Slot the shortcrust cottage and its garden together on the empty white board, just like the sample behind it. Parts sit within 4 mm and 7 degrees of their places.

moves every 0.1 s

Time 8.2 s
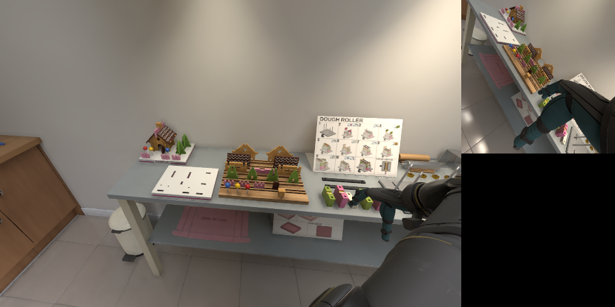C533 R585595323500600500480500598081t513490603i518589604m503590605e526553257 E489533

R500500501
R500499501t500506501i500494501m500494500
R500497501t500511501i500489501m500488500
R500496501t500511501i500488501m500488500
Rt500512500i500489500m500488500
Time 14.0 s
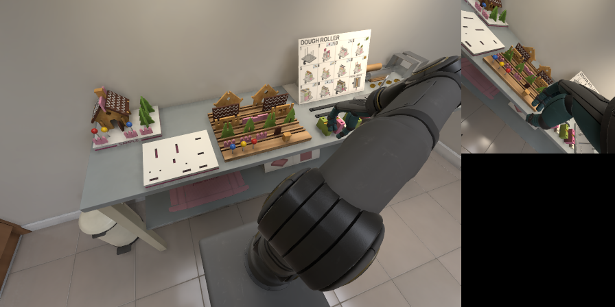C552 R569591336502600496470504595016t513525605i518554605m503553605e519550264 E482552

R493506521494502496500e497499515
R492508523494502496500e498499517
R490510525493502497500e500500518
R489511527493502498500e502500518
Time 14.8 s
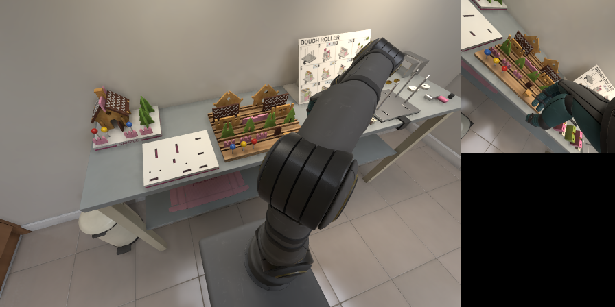C552 R561598353508598480476521595016t513525605i518554605m503553605e520550276 E482552

R484508526e507501512
R483505524500501501500e507500509
R483503522501500502500e507500507
R484501520501500502500e507500506
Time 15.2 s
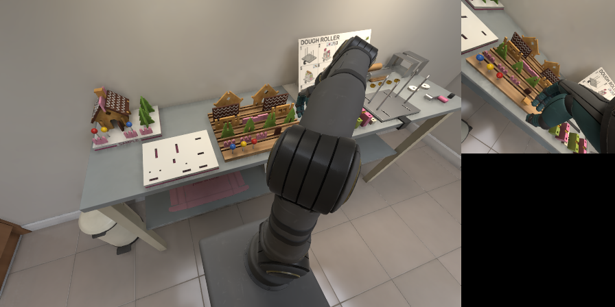C552 R555600362506598480477521595016t513525605i518554605m503553605e523550280 E482552

R486499517502500502500e507500504
R488497514502501502500e505500502
R490497511502500502500e504500501
R493497508e503500501
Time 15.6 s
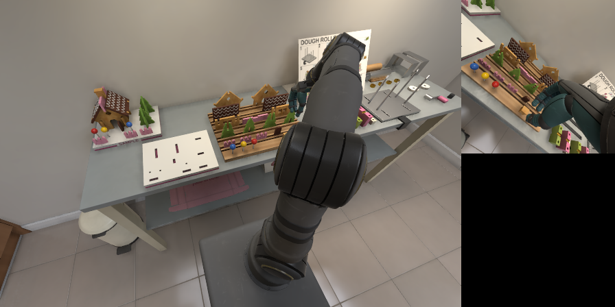C552 R551600367504598482477519595016t513525605i518554605m503553605e525550281 E482552

R496498505501500501500
R498499503
hold
hold
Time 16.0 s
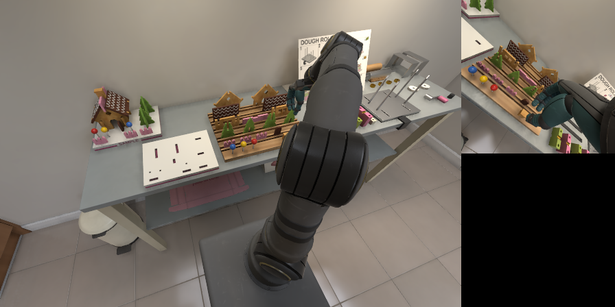C552 R550599369503598482477518596016t513525605i518554605m503553605e525550281 E482552

hold
hold
R499500500
R498500498499499500500
R495501496498497501500e512499493
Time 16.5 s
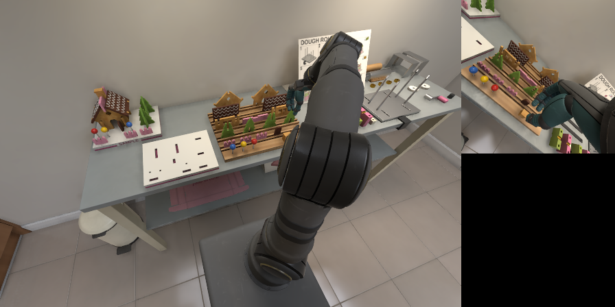C552 R549599368503598482476518595016t513525605i518554605m503553605e526550281 E482552

R492501493496496501500e520499491
R490501491495495501500e528500488
R489502490494494500500e534502488
R489503490494493500500e540505489
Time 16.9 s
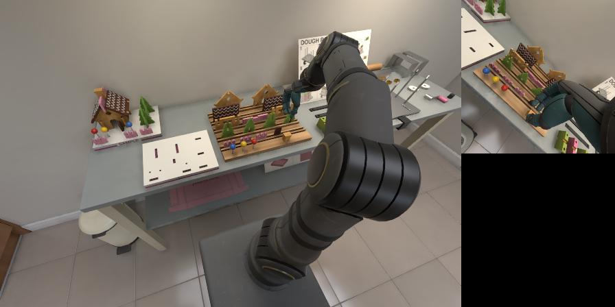C552 R545600365504597476470524592016t513525605i518554605m503553605e535550277 E482552

R490504492495493499500e546509492
R491505495497493498500e551514496
R492506500499493497500e554520502
R492506506501494496500e554526509
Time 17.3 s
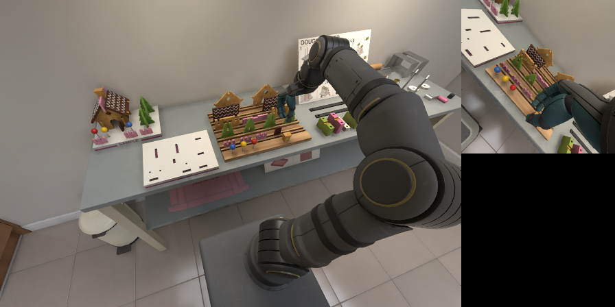C552 R542602363508596473462528588016t513525605i518554605m503553605e552554275 E482552

R493507513504495497500e553532516
R492508519507497498500e549537522
R492509523509499499500e544542527
R490509527510501500500e537545531
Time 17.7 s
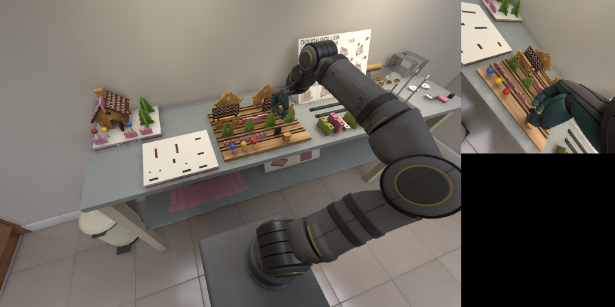C552 R539605370511598481460522589016t513525605i518554605m503553605e570567283 E482552

R488509529510503502500e529546533
R487509529510504504500e522545533
R487509527510505505500e516543530
R488508525509506505500e510538526
